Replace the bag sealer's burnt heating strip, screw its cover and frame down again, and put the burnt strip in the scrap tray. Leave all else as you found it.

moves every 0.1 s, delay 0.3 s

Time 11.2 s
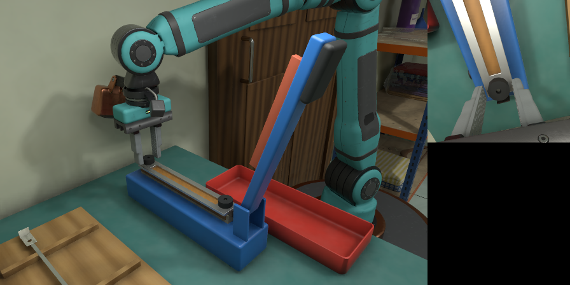C526 R464586408500600500427500431034

R501499500500573500500
R501498500500569500500
R501498500500550500500
R501498500500523500486
R501499500500487500500
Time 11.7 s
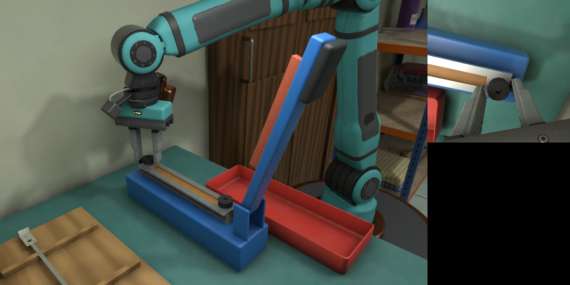C526 R464586408500600500408500539034

R501499500500457500500
R501499500500438500500
R501499500500429500493
R501499500500427500500
R501499500500427500504
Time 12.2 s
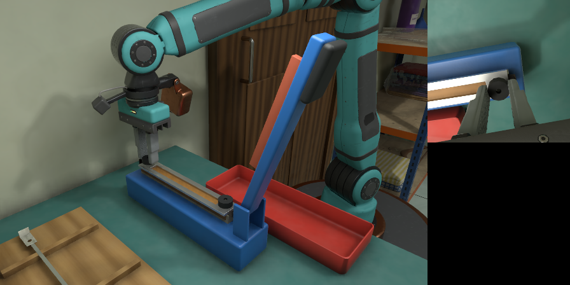C526 R464586408500600500419500559025

R501499500500427500500
R501499500500427500500
R501499500500427500500
R501499501500427500500
R501499501500427500500
